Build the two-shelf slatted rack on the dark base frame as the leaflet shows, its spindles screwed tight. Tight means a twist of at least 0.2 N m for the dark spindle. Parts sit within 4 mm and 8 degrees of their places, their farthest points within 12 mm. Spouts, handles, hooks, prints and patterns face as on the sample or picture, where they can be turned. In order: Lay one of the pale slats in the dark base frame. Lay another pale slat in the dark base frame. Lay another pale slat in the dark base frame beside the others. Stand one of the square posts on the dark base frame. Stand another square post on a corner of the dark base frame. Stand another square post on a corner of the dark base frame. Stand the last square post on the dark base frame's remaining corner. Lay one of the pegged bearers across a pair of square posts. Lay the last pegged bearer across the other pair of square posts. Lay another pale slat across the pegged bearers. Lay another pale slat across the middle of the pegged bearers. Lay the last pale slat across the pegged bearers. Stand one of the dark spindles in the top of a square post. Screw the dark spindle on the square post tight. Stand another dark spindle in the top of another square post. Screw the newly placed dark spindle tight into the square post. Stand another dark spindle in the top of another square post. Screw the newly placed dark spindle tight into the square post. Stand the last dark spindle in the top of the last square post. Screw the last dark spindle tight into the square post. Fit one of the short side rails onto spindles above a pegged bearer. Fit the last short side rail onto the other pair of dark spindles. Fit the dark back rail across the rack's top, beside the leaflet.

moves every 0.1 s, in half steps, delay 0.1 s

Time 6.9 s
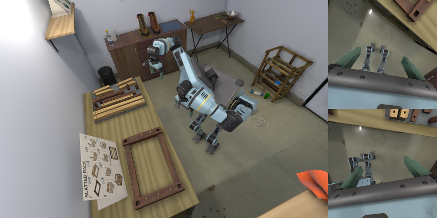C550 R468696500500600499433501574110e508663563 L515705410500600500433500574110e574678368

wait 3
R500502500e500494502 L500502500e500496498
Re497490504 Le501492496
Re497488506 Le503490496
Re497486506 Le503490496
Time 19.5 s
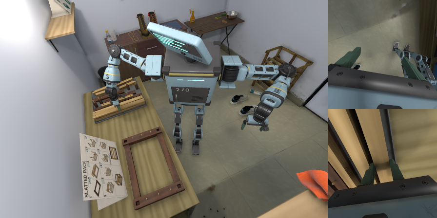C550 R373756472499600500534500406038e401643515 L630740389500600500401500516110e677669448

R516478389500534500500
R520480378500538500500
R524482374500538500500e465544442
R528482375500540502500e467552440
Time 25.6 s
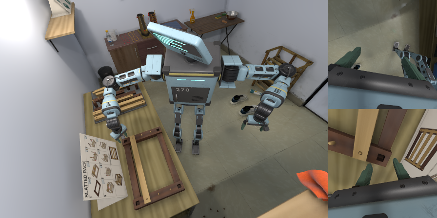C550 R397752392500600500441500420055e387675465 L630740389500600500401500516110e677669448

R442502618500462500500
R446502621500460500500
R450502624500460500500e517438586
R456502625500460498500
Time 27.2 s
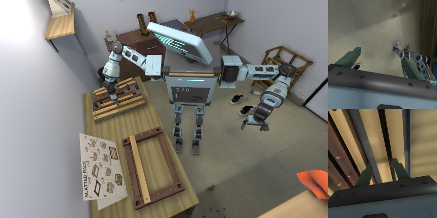C550 R367753486499600499536500407055e405640520 L630740389500600500401500516110e677669448

R500500498
R500502498500500500497
R500512500500500500497
R498524500
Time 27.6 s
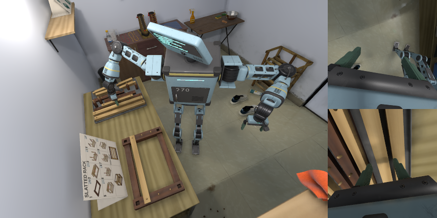C550 R367753486499600500536500407052e405640519 L630740389500600500401500516110e677669448

R498532500
R498532500500500500493
R500528500
R500518498
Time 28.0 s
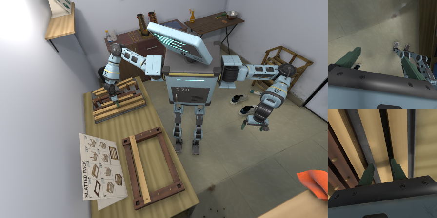C550 R367759486500600500537501407045e402643517 L630740389500600500401500516110e677669448

R500510500
R500502500
hold
R500500500500500500460
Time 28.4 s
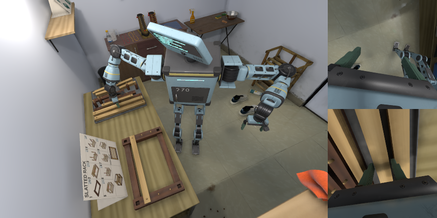C550 R367762486499600500537501407045e401645516 L630740389500600500401500516110e677669448

R500500500500500500460
R500500500500500500462
hold
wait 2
R503474494500502500500
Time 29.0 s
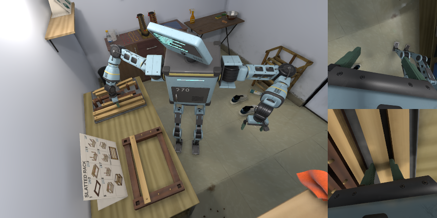C550 R367761486499600500537501407038e401645516 L630740389500600500401500516110e677669448

R505450483500506500500
R516454452500514500500
R528468417500524500500
R534478392500532500500e477502466
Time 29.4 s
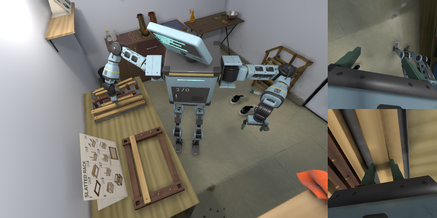C550 R368754481499600500531500405038e403640516 L630739389500600500401500516110e677669448

R535482382500536500500e472516461
R540484379500538500500e469526454
R546486380500538500500e469532452
R550484380500538502500e469540451
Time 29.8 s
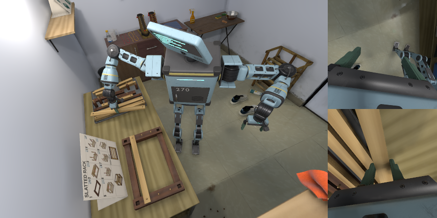C550 R377750453500600501502501400038e395644505 L630740389500600500401500516110e677669448

R551486383500538500500
R553488383498538500500
R557488386498538500500
R563488387498538500500
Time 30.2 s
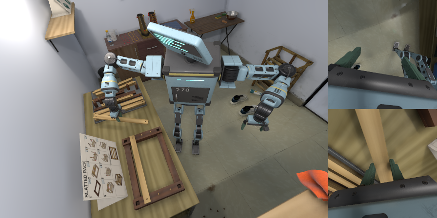C550 R387747430499600501477500403038e390652496 L630740389500600500401500516110e677669448

R565488387500538500500
R566490389500536500500
R570492392498536500500
R574492394498536500500
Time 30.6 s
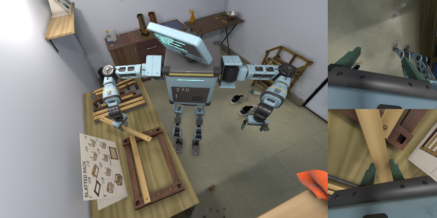C550 R401745405500600501451501413038e386667477 L630740389500600500401500516110e677669448

R577492397498536500500e518554391
R581494398498536500500
R581494400500536502500
R585496402500536500500
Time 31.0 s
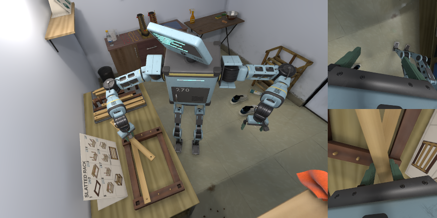C550 R418744383500600500429500430038e390680454 L630740389500600500401500516110e677669448

R588496405498536500500
R590496407498534500500
R587500411498532500500
R578516421498530500500e570516420
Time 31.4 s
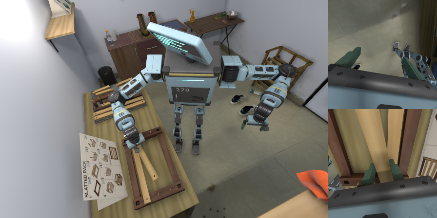C550 R436744362500600501413500451038e402688430 L630740389500600500401500516110e677669448

R561534439500524500500e560514441
R534544465500514500500
R512546488500506498500
R500526498
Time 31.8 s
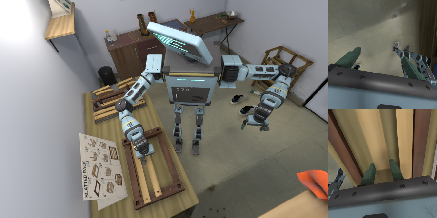C550 R450751348500600501405500468038e415693416 L630740388500600500401500516110e677669448

hold
R500500502
hold
hold
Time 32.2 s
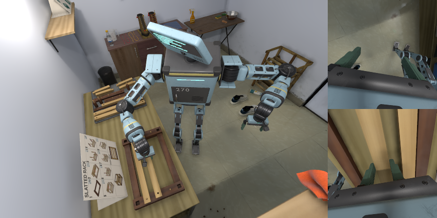C550 R450753348501600501405501469038e415693416 L630740389500600500401500516110e677669448

hold
R500506500
R500512498498500500500
R500514498
R500514500
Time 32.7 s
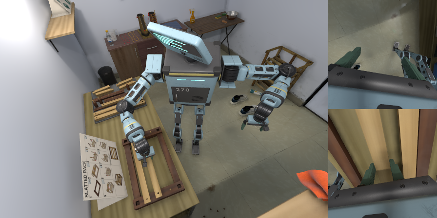C550 R450755348501600500405501469038e416694416 L630740389500600500401500516110e677669448

R500520500
R500526500
R500530500
R500528500
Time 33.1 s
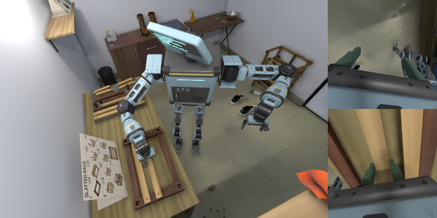C550 R450759348501600500405501469038e416696417 L630740389500600500401500516110e677669448

R500524502
hold
R500518502
R500512502
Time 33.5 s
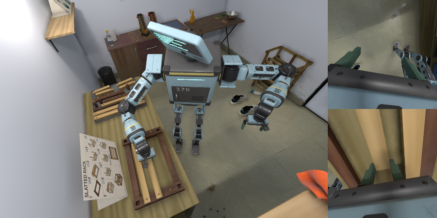C550 R450760348501600500405501469038e417696416 L630740389500600500401500516110e677669448

R500510502
hold
hold
hold
R500506500500500500510
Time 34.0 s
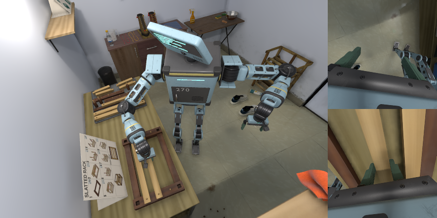C550 R450760348501600500405501469038e417696416 L630740389500600500401500516110e677669448

R500504500500500500512
R500500498
R500492500
R497472506500498500500
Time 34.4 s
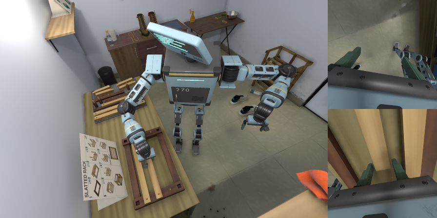C550 R450760348501600500405501469050e417697417 L630740389500600500401500516110e677669448

R488454512500494500500
R462458536500486500500
R435476562502476500500
R416490582502466500500
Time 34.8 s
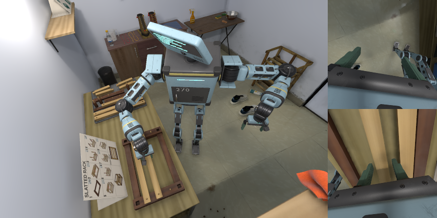C550 R446753351501600500407501463050e411693420 L630740388500600500401500516110e677669448

R411494587500462500500e426468593
R410494593500462500500
R412492595502462500496
R415494598502460500500
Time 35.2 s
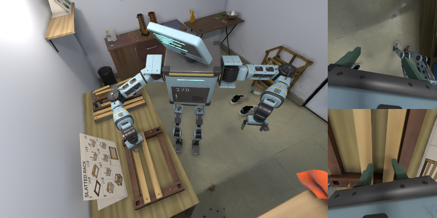C550 R428750370500600500420500440050e396687440 L630740389500600500401500516110e677669448

R417496600500460500500
R420496605500460500500
R424496605502460498500
R428496608502458498500
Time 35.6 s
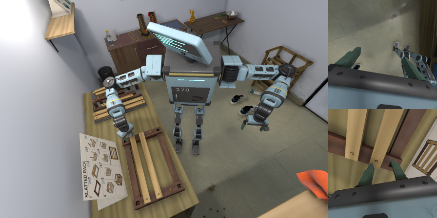C550 R408749395500600500445500417046e387673470 L630740389500600500401500516110e677669448

R430496608502458500500
R433496613500458500500
R439496614500458500497
R445496617500458500500e525430583
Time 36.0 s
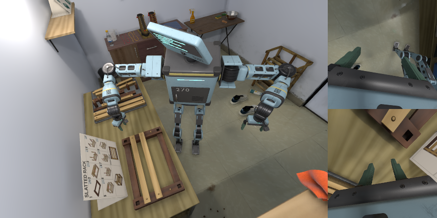C550 R394748416500600500469500405046e387660486 L630740389500600500401500516110e677669448

R446498619500458500500e532436580
R450498620500458500500e535440571
R454498622502458500500e538444563
R458498621500458500500e541452559
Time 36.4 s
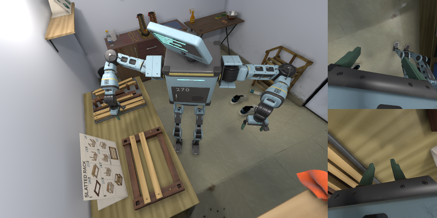C550 R383747442500600500500500400043e394646503 L630740389500600500401500516110e677669448

R464504620500458500500e540464553
R469518604500464500500e528482539
R475534581500472500500e511502520
R484544548502484500500e496514501
